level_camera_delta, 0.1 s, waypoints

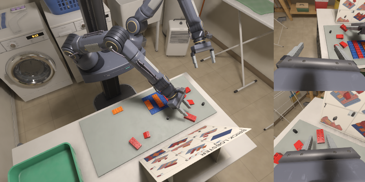R 258 831 464, 67 64 -39, -50 -1 -87, 48. L 394 745 738, 25 64 -72, -94 0 -33, 110. Base. Camera 1748, -2 81 59, 100 2 0

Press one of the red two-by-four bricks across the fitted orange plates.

R506509492500499499500 L500500501500500500500 B500499499
